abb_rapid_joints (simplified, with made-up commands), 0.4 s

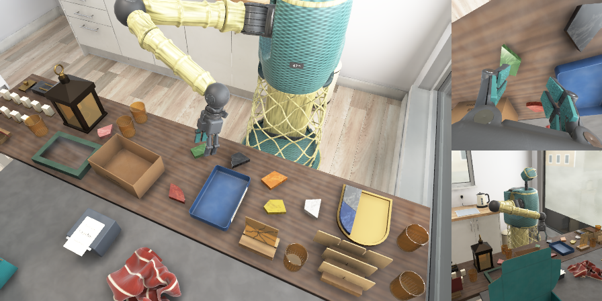R joints 120 57 54 127 79 77 -65, 631 -293 91, 23 -19 -95, 72 69 3, 71. Torso joints 573. Base. Camera 1332 -11 1002, -60 -17 -78, -25 97 -2
MoveAbsJ [119.7,57.5,53.8,127.4,79.1,77.5,-65.0], v10, fine, tool0;
g_MoveTo 71.0;
Set_torso [573.1];
Set_base [0.0,0.0,0.0];

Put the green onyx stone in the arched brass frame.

MoveAbsJ [119.7,62.2,50.9,127.7,76.5,79.3,-65.0], v150, fine, tool0;
Set_base [0.1,0.0,0.0];
